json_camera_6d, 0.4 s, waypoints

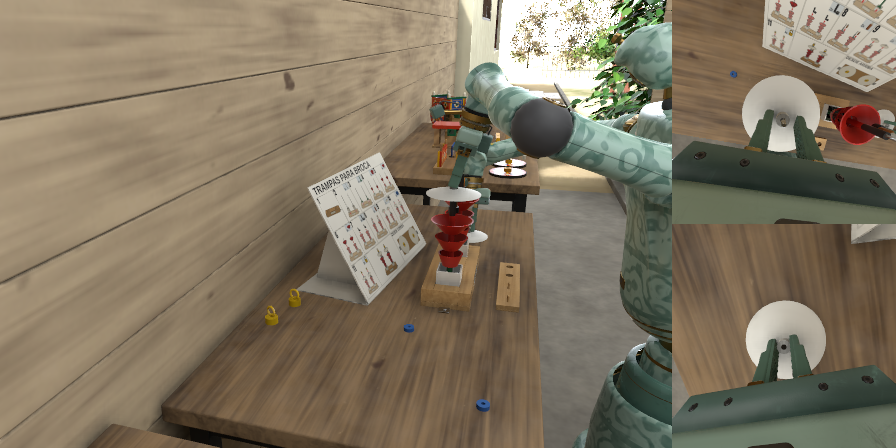R 400 11 1677, -6 100 7, -95 -8 31, 17. L 262 -97 1211, -23 89 39, 32 -31 90, 30. Base. Camera 1344, -2 -94 -33
{"right": {"position": [0.400, 0.011, 1.677], "rotation": [-0.315, 0.049, -0.948, -0.947, -0.084, 0.310], "gripper": 0.017}, "left": {"position": [0.262, -0.097, 1.211], "rotation": [-0.919, -0.333, 0.209, 0.317, -0.313, 0.895], "gripper": 0.030}, "base": [0.000, 0.000, 0.000]}

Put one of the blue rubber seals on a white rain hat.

{"right": {"position": [0.392, -0.035, 1.651], "rotation": [-0.315, 0.055, -0.948, -0.947, -0.089, 0.309], "gripper": 0.014}, "left": {"position": [0.261, -0.139, 1.187], "rotation": [-0.921, -0.330, 0.207, 0.313, -0.312, 0.897], "gripper": 0.030}, "base": [0.000, 0.000, 0.000]}
